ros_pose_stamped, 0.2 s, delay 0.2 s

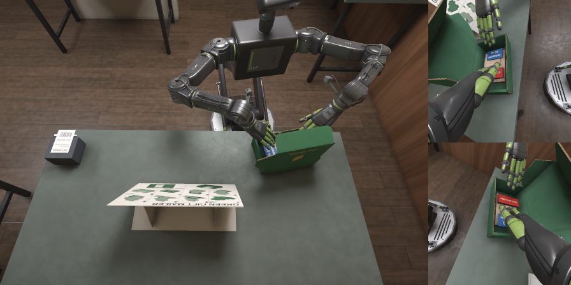R 467 -153 890, -19 -14 -97, 38 90 -20, 27, tips 55 104 75, 27 144 97, 2 148 108, -17 145 98, -40 123 85. L 462 137 893, -19 13 -97, -45 87 21, 29, tips 56 -104 75, 26 -141 100, 5 -154 102, -18 -145 98, -40 -123 85. Base. Camera 924 -407 1763, -45 9 -89, 18 98 1
right_pose: {position: {x: 0.4673, y: -0.1529, z: 0.8901}, orientation: {x: -0.200, y: -0.973, z: 0.088, w: 0.077}}
right_gripper: {position: 0.0272}
right_thumb: {thumb_x: 0.0553, thumb_y: 0.1036, thumb_z: 0.0748}
right_index: {index_x: 0.0271, index_y: 0.1436, index_z: 0.0966}
right_middle: {middle_x: 0.0019, middle_y: 0.1480, middle_z: 0.1084}
right_ring: {ring_x: -0.0171, ring_y: 0.1446, ring_z: 0.0978}
right_little: {little_x: -0.0399, little_y: 0.1231, little_z: 0.0848}
left_pose: {position: {x: 0.4619, y: 0.1370, z: 0.8934}, orientation: {x: 0.241, y: -0.963, z: -0.089, w: 0.077}}
left_gripper: {position: 0.0287}
left_thumb: {thumb_x: 0.0556, thumb_y: -0.1037, thumb_z: 0.0748}
left_index: {index_x: 0.0262, index_y: -0.1411, index_z: 0.1000}
left_middle: {middle_x: 0.0047, middle_y: -0.1537, middle_z: 0.1019}
left_ring: {ring_x: -0.0181, ring_y: -0.1448, ring_z: 0.0976}
left_little: {little_x: -0.0398, little_y: -0.1226, little_z: 0.0852}
base: {forward: 0.0000, left: 0.0000, turn_left: 0.000}

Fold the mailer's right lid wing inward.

right_pose: {position: {x: 0.4689, y: -0.2467, z: 0.9038}, orientation: {x: -0.214, y: -0.976, z: -0.016, w: 0.021}}
right_gripper: {position: 0.0286}
right_thumb: {thumb_x: 0.0550, thumb_y: 0.1041, thumb_z: 0.0750}
right_index: {index_x: 0.0272, index_y: 0.1435, index_z: 0.0966}
right_middle: {middle_x: 0.0045, middle_y: 0.1533, middle_z: 0.1021}
right_ring: {ring_x: -0.0167, ring_y: 0.1445, ring_z: 0.0982}
right_little: {little_x: -0.0399, little_y: 0.1232, little_z: 0.0846}
left_pose: {position: {x: 0.4700, y: 0.0868, z: 0.8544}, orientation: {x: 0.242, y: -0.955, z: -0.139, w: 0.103}}
left_gripper: {position: 0.0288}
left_thumb: {thumb_x: 0.0557, thumb_y: -0.1040, thumb_z: 0.0750}
left_index: {index_x: 0.0265, index_y: -0.1437, index_z: 0.0962}
left_ring: {ring_x: -0.0180, ring_y: -0.1449, ring_z: 0.0975}
left_little: {little_x: -0.0397, little_y: -0.1229, little_z: 0.0854}
base: {forward: -0.0001, left: 0.0000, turn_left: 0.000}
